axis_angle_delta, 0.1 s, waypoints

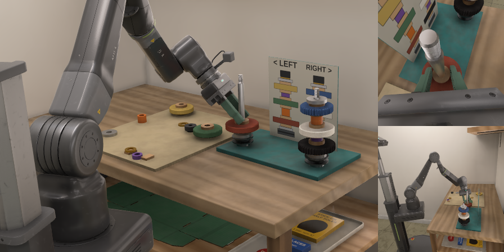R 604 -192 93, 2 -64 -77, -100 -2 0, 37. Base. Camera -926 -705 617, 87 38 -32, 38 -92 -6

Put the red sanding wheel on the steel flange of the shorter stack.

position: 0.0 0.0 -0.4; rotation: 0.96 0.12 -0.26 0.1; gripper: 4.8
base: 0.0 0.0 0.0
